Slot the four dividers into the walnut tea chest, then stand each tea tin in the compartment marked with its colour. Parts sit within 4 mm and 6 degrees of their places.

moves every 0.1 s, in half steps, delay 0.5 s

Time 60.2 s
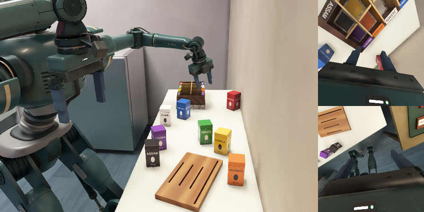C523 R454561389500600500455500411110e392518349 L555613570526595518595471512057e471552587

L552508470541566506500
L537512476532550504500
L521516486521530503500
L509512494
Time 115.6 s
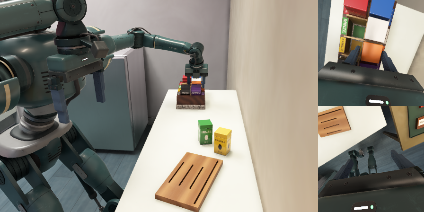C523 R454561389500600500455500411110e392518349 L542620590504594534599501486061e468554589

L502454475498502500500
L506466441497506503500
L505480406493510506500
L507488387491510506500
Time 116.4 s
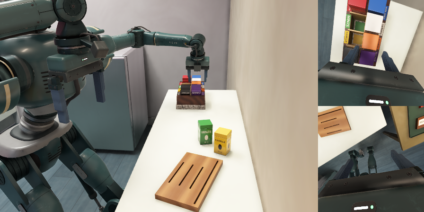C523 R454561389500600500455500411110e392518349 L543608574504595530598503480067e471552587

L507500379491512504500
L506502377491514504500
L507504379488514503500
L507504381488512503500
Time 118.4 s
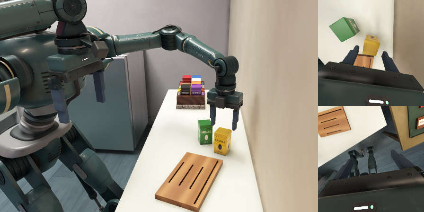C523 R454561389500600500455500411110e392518349 L550616467500600500582500443067e509545527

L500500502
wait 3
L500508500
L498518500
L498524500
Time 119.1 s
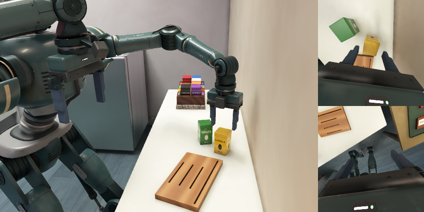C523 R454561389500600500455500411110e392518349 L550616467500600500582500443067e509545528

L500522500
hold
L500504500
hold
L500500500500500500475
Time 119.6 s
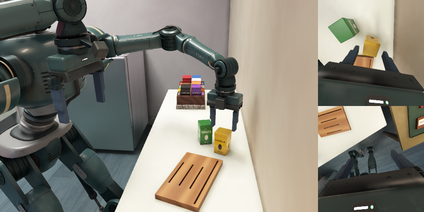C523 R454561389500600500455500411110e392518349 L550618467500600500582500443067e509547528

hold
hold
hold
hold
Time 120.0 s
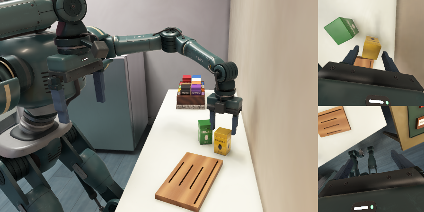C523 R454561389500600500455500411110e392518349 L550620467500600500582500443067e509548527

hold
L500500500500500500494
hold
hold
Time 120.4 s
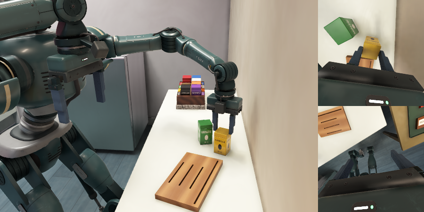C523 R454561389500600500455500411110e392518349 L550620467500600500582500443047e509548527

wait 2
L500482500
L500458502
L500426508
L497402519500498500500
L494390533498496500500e487444538
L493390545500494500500e483448546
L490396560500494500500e481460554
L489406571500492502500e478468559
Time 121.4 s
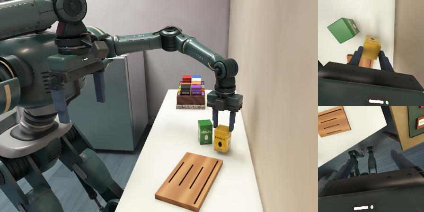C523 R454561389500600500455500411110e392518349 L550614468500600500582500443047e508544529

L488412583500490502500
L487420588500490500500
L486430594500490500500
L484438601500490502500
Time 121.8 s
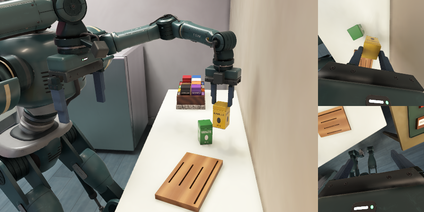C523 R454561389500600500455500411110e392518349 L548591476501600500584499446047e505533539

L484446607502490501500
L485452611502488500500
L485460611500488500500
L483468614500488502500
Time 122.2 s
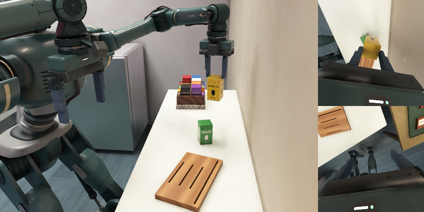C523 R454561389500600500455500411110e392518349 L545572494501600499588499452047e498529554

L484478609502488501500
L485484603502490500500e458510546
L486490594500490500500e451498543
L487496588500490500500e457496535
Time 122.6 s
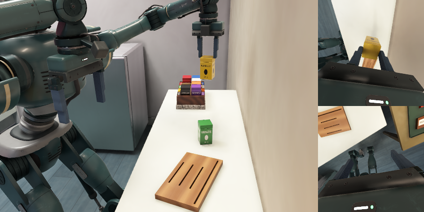C523 R454561389500600500455500411110e392518349 L541560520501600499592499461047e489531568

L488500583502490500500e457502533
L489504579502492500500e464504528
L493506555e479502516
L499504521500498502500
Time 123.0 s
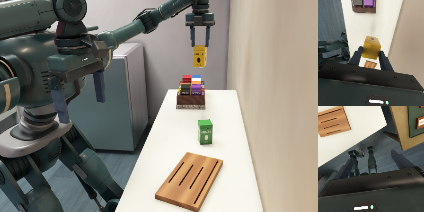C523 R454561389500600500455500411110e392518349 L537556543500600500595500468047e480534579

L500500502
hold
hold
hold
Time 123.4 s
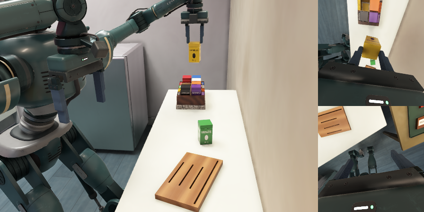C523 R454561389500600500455500411110e392518349 L535557557500600500596500473047e472535584

L500516500
L500536502
L500564508
L497584519500498500500
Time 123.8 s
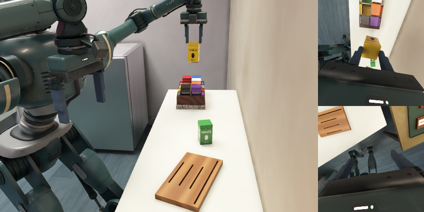C523 R454561389500600500455500411110e392518349 L535557559500600500597500474047e472535584

Re500500500 L493592537500496500500e482588517
L491584556500494500500e473578517
L485574580500490500500e460564520
L484554593500490498500e457544519
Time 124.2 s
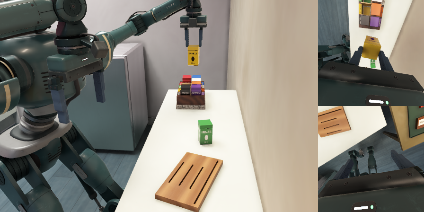C523 R454561389500600500455500411110e392518349 L535565559500600500597500474047e472541586

L485530597502490500500e463522516
L484518593502490500500e468512512
L488512569502492500500e480500509
L494512541e483498506
